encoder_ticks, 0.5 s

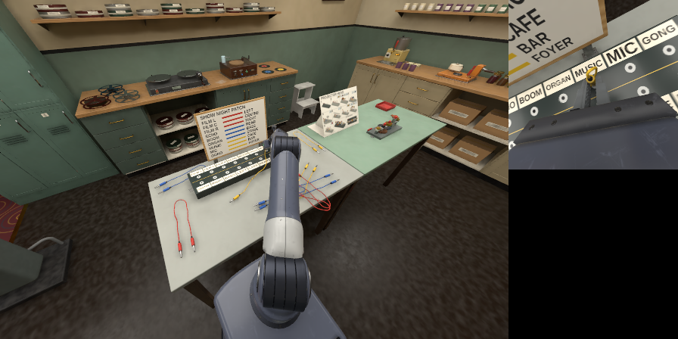R joints 37 77 34 29 36 -46, 718 -420 81, 63 -12 -77, -18 -98 0, 13. Torso joints 584. Base. Head -31 45. Camera 10 110 762, 60 -37 -71, -52 -85 0
2472,2921,2436,2378,2462,1528,13,584,0,0,2048,1690,2561

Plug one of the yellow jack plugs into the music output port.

2472,2940,2429,2382,2453,1522,0,583,0,0,2048,1691,2561
